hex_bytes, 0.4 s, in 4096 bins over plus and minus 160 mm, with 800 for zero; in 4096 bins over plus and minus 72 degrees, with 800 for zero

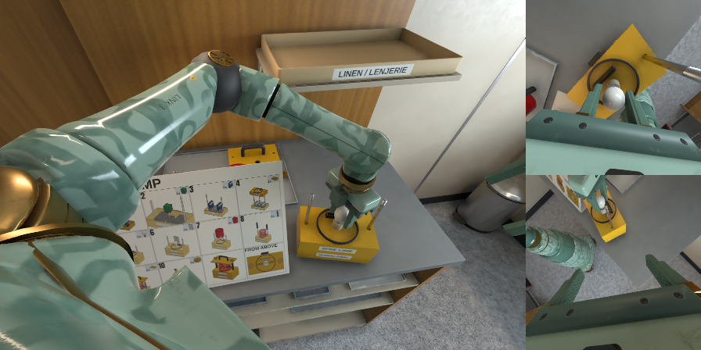R 427 328 254, -47 87 18, 36 0 93, 110. L 193 483 327, 2 100 0, 45 -1 -89, 41. Base. Head 39 46. Camera 617, 0 72 69, 100 0 0

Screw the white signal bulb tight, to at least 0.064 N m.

8008008008008008000007FA7EB7F37FE8012DEA06800800800800800
